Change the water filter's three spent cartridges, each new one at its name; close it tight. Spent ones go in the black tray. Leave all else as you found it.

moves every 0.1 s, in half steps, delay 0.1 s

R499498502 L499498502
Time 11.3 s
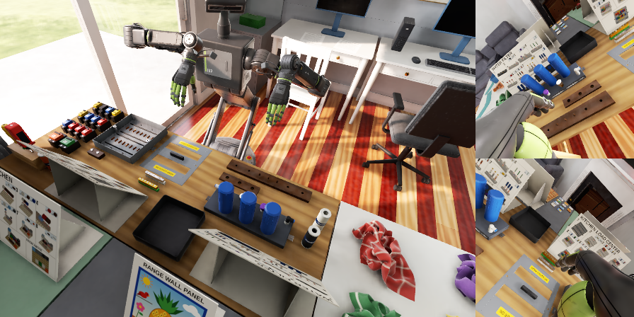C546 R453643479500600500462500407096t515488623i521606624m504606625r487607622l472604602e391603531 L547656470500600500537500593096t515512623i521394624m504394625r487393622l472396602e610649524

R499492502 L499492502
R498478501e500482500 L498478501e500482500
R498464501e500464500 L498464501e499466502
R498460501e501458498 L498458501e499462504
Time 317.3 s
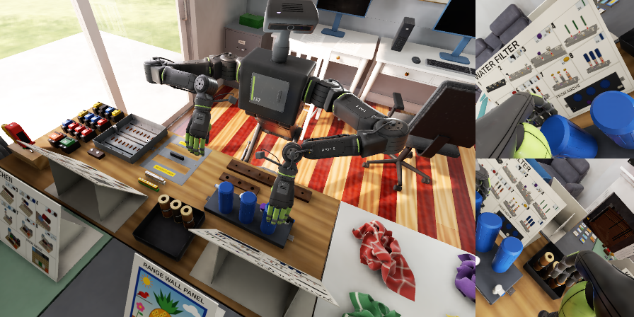C546 R476655414500600500479500402053t515513624i521581625m504580625r488581622l472583609e422619487 L539682364500600500518500598067t515494624i521412625m504413626r487412621l473411609e621613388

L500498500501384498500
L500498500501384498500
L502500501502382499500e402494497
L503500503502382499500e403468506
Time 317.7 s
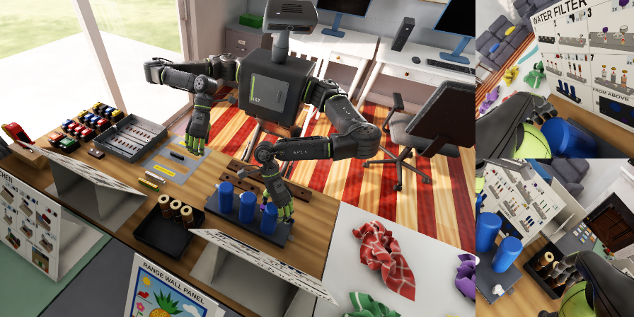C546 R476655414500600500479500402053t515513624i521581625m504580625r488581622l472583609e422619487 L539683363500600500436500577067t515494624i521412625m504413626r487412621l473411609e600614384

L504496501501382498500e416468511
L502496501501410498500e439480511
L500496500500456500500
hold
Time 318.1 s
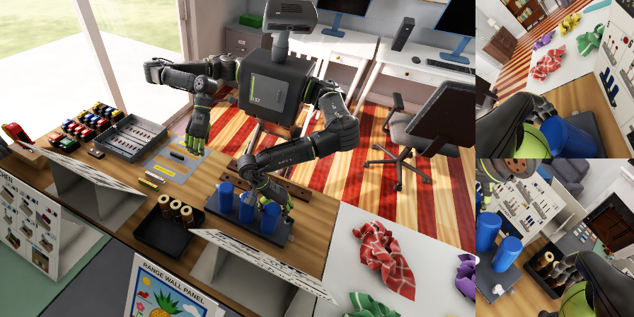C546 R476655414500600500479500402053t515513624i521581625m504580625r488581622l472583609e422619487 L540683363501600500401501514067t515494624i521412625m504413626r487412621l473411609e583609385

hold
hold
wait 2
L502498501
L504498501
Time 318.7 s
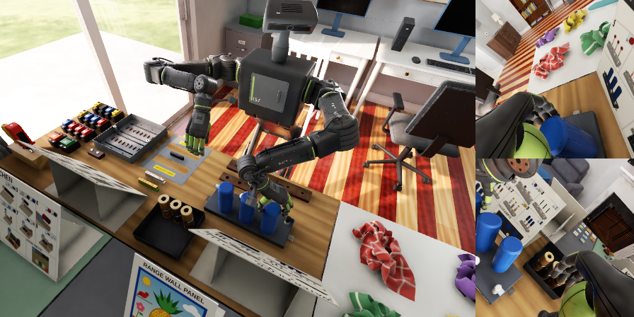C546 R476655414500600500479500402053t515513624i521581625m504580625r488581622l472583609e422619487 L540683363501600500401500512067t515494624i521412625m504413626r487412621l473411609e582609385

hold
L502498501
hold
Lt500494500i500505500m500505500r500505500l500504500
hold
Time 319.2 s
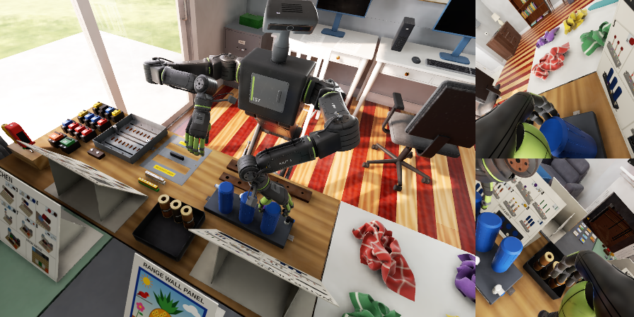C546 R476655414500600500479500402053t515513624i521581625m504580625r488581622l472583609e422619487 L540683363500600500401500512067t515494624i521412625m504413626r487412621l473411609e583609385

Li500505500m500505500r500505500
Lt500495500i500505500m500505500r500505500l499504500
Lt500501500i500505500m500505500r500505500l500505500
Li500505500m500501500r500505500
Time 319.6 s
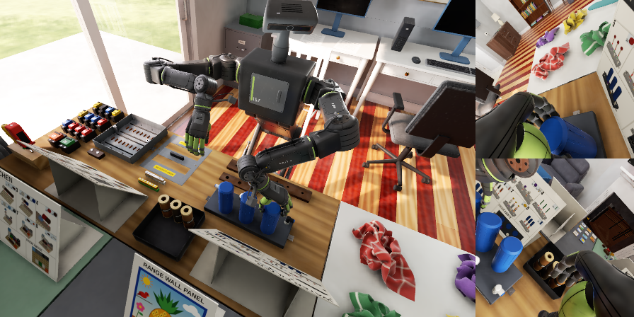C546 R476655414500600500479500402053t515513624i521581625m504580625r488581622l472583609e422619487 L540683363500600500401500512056t515489624i521418625m504418626r487418622l473416609e582609385

Lt500494500i500503500m500502499r500505500l500505500
Lt501477497i500509499m500505498
Lt502463492i499516497m500510498
Lt503460489i499519496m500511497
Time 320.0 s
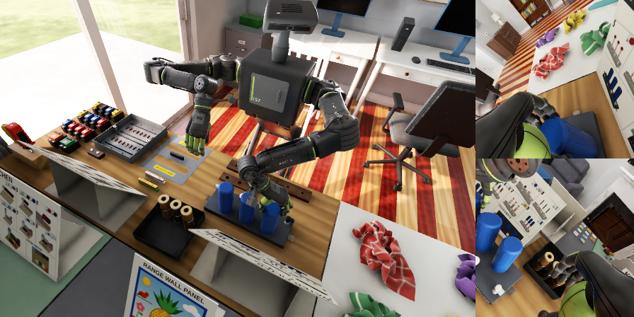C546 R476655414500600500479500402053t515513624i521581625m504580625r488581622l472583609e422619487 L540683363500600500401500512054t515488624i521421625m504419625r487424622l472422609e583609385

L501498502500524500500t503461489i499521495m500514497r500502500l500502500
L501498502499568502500i499522495
L501498504499600502500m501515497e543470501
L501500504498608499500r501505499
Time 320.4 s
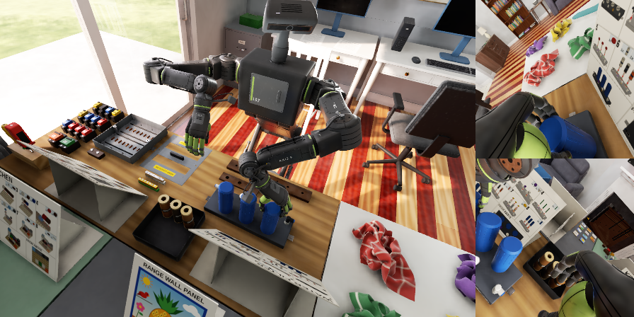C546 R476655414500600500479500402053t515513624i521581625m504580625r488581622l472583609e422619487 L539683363500600500407500536051t516486624i521421625m503419625r487425622l472424609e585607385

L501500502498610499500e567474503
L503498503500610500500
L503500503500610500500
L503500503500608500500t499461489e609522510
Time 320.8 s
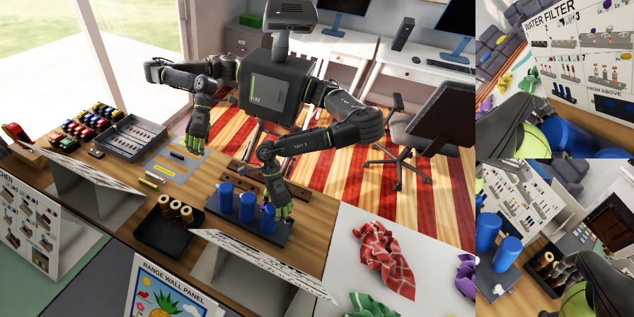C546 R476655414500600500479500402053t515513624i521581625m504580625r488581622l472583609e422619487 L539683364500600500463500593051t518486624i521421625m504420625r488427621l472424609e600601386

L505500503500608500500
L505500503499610502500e599512526
L506500502498600501500t498461488
L506500502499580502500
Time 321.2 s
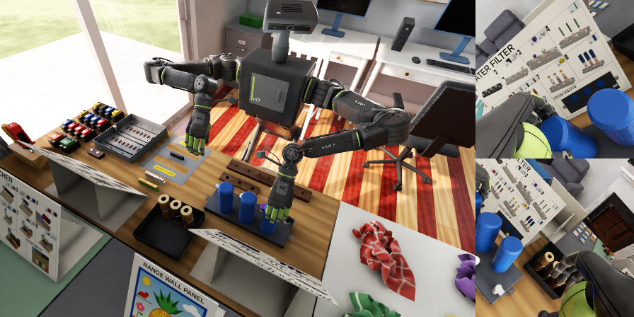C546 R476655414500600500479500402053t515513624i521581625m504580625r488581622l472583609e422619487 L539683365500600501544499590051t518486624i521421625m504420625r488427621l472424609e622604390

L506500502500566500500
L506500502500562500500t497462489e512486509
L504500499499556502500
L505498497499552502500e512522501
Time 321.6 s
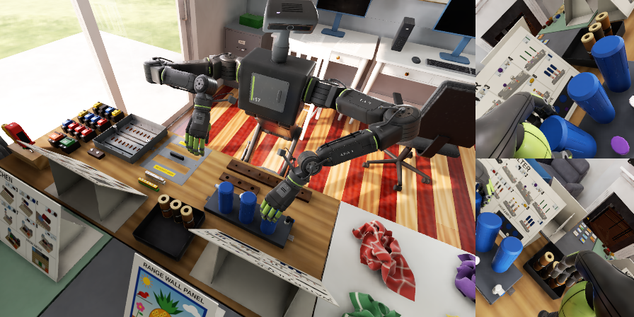C546 R476655414500600500479500402053t515513624i521581625m504580625r488581622l472583609e422619487 L540683365501600500585499553051t517485624i521420625m504419625r488427621l472424609e629603393

L505498497500550500500
L505500497500550500500
L505500497500556500500
L505500495500566500500
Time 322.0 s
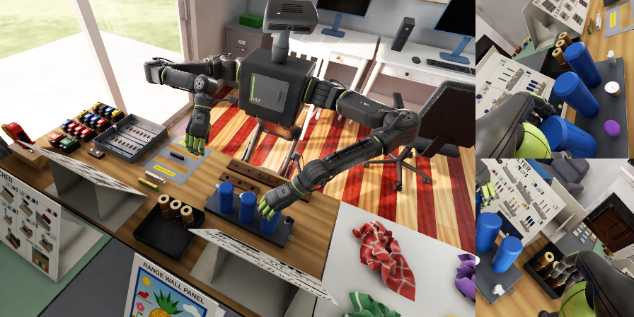C546 R476655414500600500479500402053t515513624i521581625m504580625r488581622l472583609e422619487 L540683365501600500599499517051t517486624i521420625m504419625r488427621l472424609e630609393

L505498497501572502500
L505498497501584502500
L505498495500598500500e431528471
L503498497500588500500
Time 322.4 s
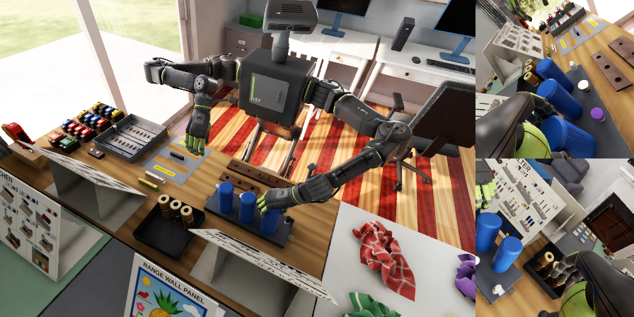C546 R476655414500600500479500402053t515513624i521581625m504580625r488581622l472583609e422619487 L540683365500600500593500462051t516485624i521420625m504419626r488426621l472424609e625618389

L501498496500564500500
L502498499500548500500t497462489e450504487
L502498499500546500500
L501498498500546500500
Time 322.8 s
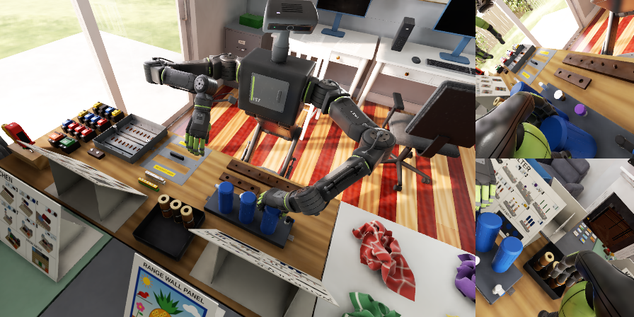C546 R476655414500600500479500402053t515513624i521581625m504580625r488581622l472583609e422619487 L541683365500600499561500420051t516485624i521420625m504419626r487426621l472424609e613620385

L501498498500546500500
L501498498500546500500e446500492
L501498498501546498500
L500498500501538498500
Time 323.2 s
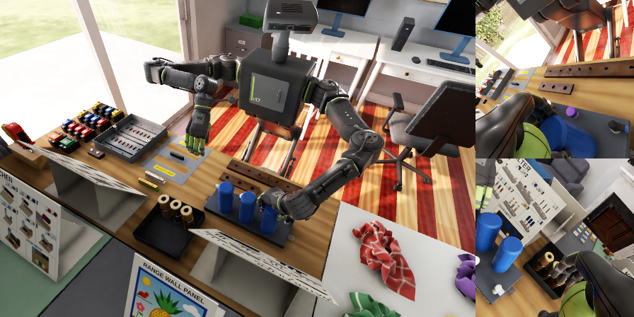C546 R476655414500600500479500402053t515513624i521581625m504580625r488581622l472583609e422619487 L541683364499600500531500405051t517485624i520420625m503419626r487427621l472424609e603621384

L502498501500526500500t492463489i501525496m502515497
L501498502500498500500t488464488i501525495r501500500
L503498503500492500500
Lt486463488
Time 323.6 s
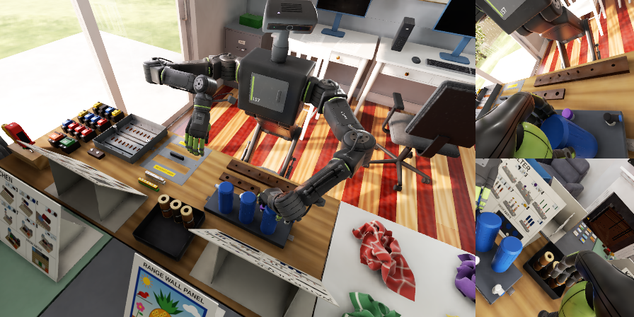C546 R476655414500600500479500402053t515513624i521581625m504580625r488581622l472583609e422619487 L540683364500600499518499402050t523484624i520419625m503420626r487429621l472424609e599621383

hold
Lt486464488i501525495r500502500
Rt500498500i500502500m500503500r500503500l500503500 Lt491466490i501523496m502513497
Rt500489500i500512500m500512500r500512500l501509499 L501498502500504500500t494485498i501510499m501506499r500501500
Lt500501500i500499500m500499500r500499500
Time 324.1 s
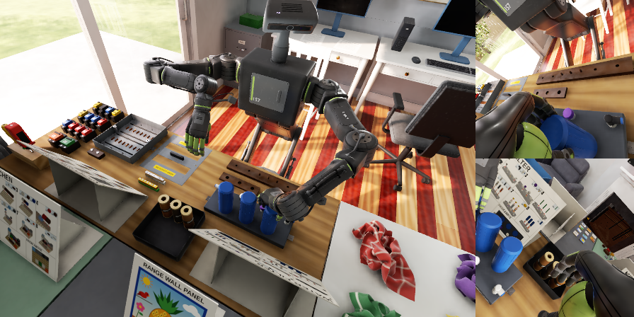C546 R476655414500600500479500402055t515512624i521582625m504582625r488583622l472585609e422619487 L540683364500600500520500402050t521484624i520419625m503419626r487428622l472424609e600621383

Lt500503500i500497500m500497500r500497500l500497500
Rl500501500 L502496501500502500500t499504500i499495500m500495500r500495500l500495500
Lt497514499i500487500m500488500r501483500l500484499
Rl500501500 L501496502500498500500t495514500i500488500m501488500r501483500l500484498
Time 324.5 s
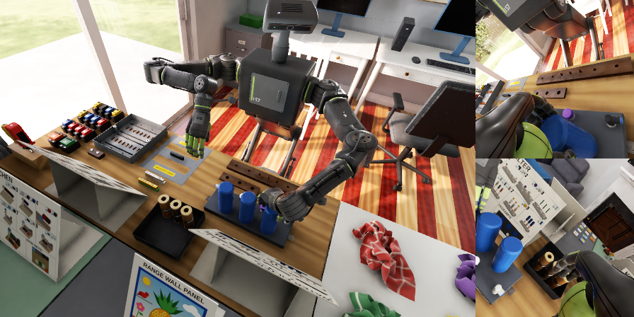C546 R476655414500600500479500402076t515502624i521592625m504592625r488593622l473592608e422619487 L541683364500600500519500402058t521488625i520415625m503415626r487424622l472421610e600621383

Rl500502500 Lt495509500i501494500m501494500r501486500
L499496502i501501500
Rl500501500 L499480502500502500500t498499500
L499458502501504498500
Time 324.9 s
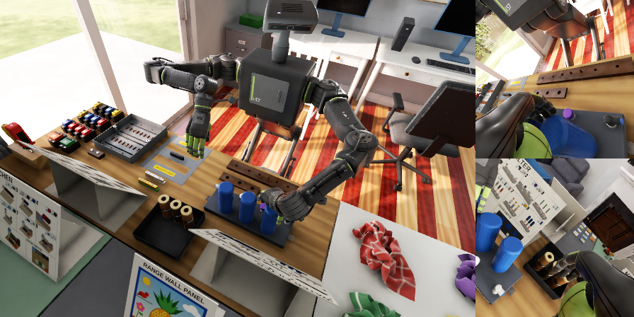C546 R476655414500600500479500402076t515502624i521592625m504592625r488593622l473592608e422619487 L541682364500600500520500402078t516500625i521407626m504407626r488408622l472406608e600621383

L507432504501504498500t499499500e501466502
L519414507500502500500e517456505
L540410515e543456509
L559414520
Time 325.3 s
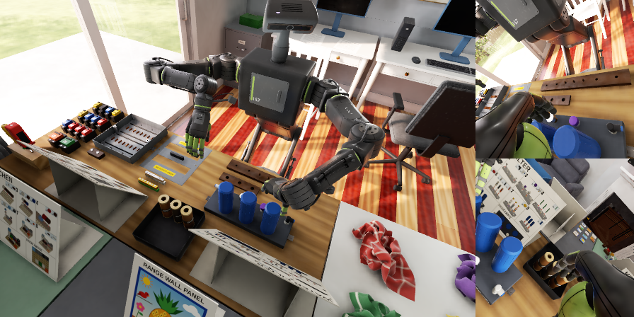C546 R476655414500600500479500402076t515502624i521592625m504592625r488593622l473594607e422619487 L543667365500600500518500402077t515499624i521407626m504407626r488407622l472406608e602614384

L571424523
L576434524
L567450522
L554466516
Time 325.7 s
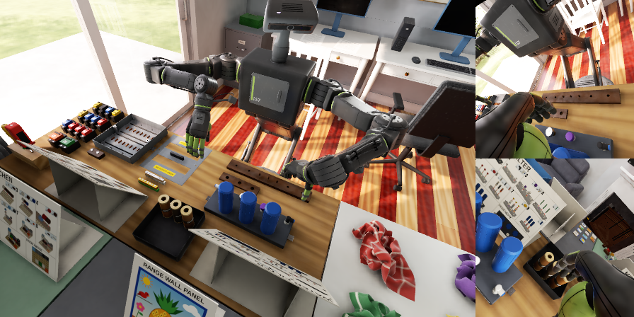C546 R476655414500600500479500402076t515502624i521592625m504592625r488593622l473594607e422619487 L559651369500600499518499402077t515499624i521407626m504407626r488407622l472406608e617608388

L532480511
L511490505
hold
hold
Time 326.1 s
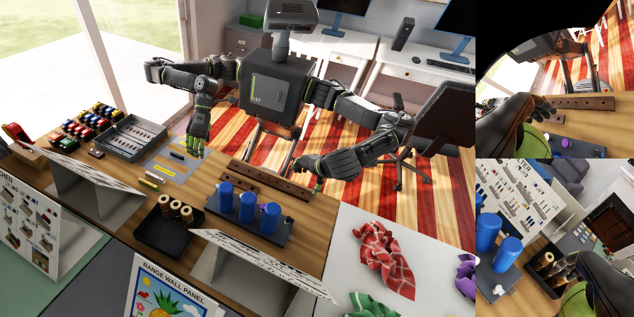C546 R476655414500600500479500402076t515502624i521592625m504592625r488593622l473594607e422619487 L564648371500600500518500402077t515499624i521407626m504407626r488407622l472406608e623607390

hold
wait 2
R499498504 L499498504
hold
hold
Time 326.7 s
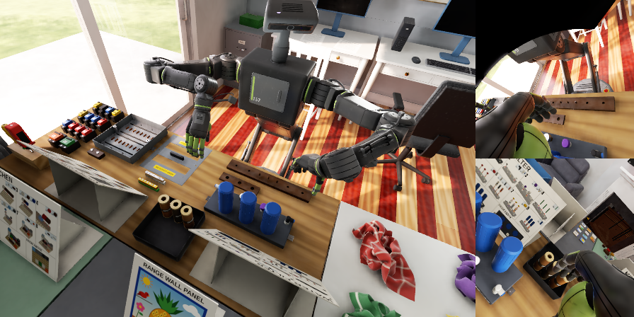C546 R476655414500600500479500402076t515502624i521592625m504592625r488593622l473594607e422619487 L564648371500600500518500402077t515499624i521407626m504407626r488407622l472406608e623607390

hold
hold
hold
hold
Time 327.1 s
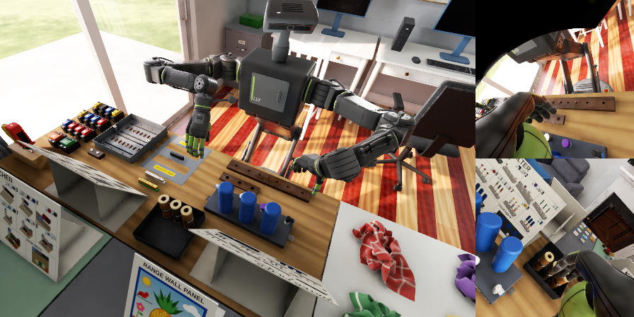C546 R476655414500600500479500402076t515502624i521592625m504592625r488593622l473594607e422619487 L564648371500600500518500402077t515499624i521407626m504407626r488407622l472406608e623607390

hold
hold
hold
hold
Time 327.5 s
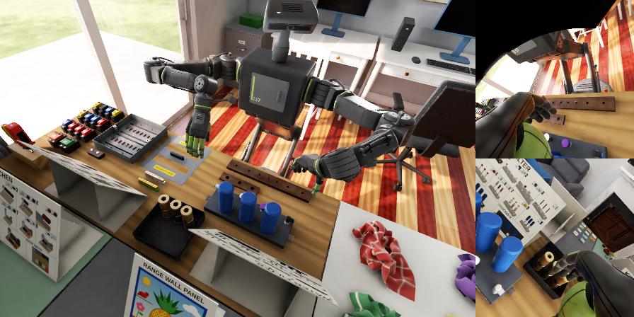C546 R476655414500600500479500402076t515502624i521592625m504592625r488593622l473594607e422619487 L564648371500600500518500402077t515499624i521407626m504407626r488407622l472406608e623607390

done
